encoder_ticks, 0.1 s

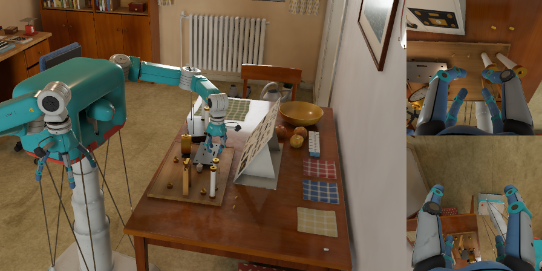R joints 87 101 -59 100 112 -111 -115, 360 -483 1209, -1 0 -100, -76 65 1, 126, tips 0 -73 123, 72 0 123, 0 72 123, -72 0 123. L joints 70 43 -61 80 -100 92 17, 532 215 945, -1 0 -100, 85 -52 -1, 41, tips 0 27 123, 27 0 123, 0 -28 123, -28 0 123. Torso joints 477. Base. Camera 1064 -1227 1847, -33 81 -48, 92 39 2
3035,3194,1374,3181,3322,790,734,126,0,-73,123,72,0,123,0,72,123,-72,0,123,2847,2538,1351,2958,911,3100,2243,41,0,27,123,27,0,123,0,-28,123,-28,0,123,477,0,0,2048

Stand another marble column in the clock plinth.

3035,3194,1374,3180,3323,790,735,126,0,-73,123,72,0,123,0,72,123,-72,0,123,2873,2476,1338,2890,899,3094,2230,41,0,27,123,27,0,123,0,-28,123,-28,0,123,477,0,0,2048
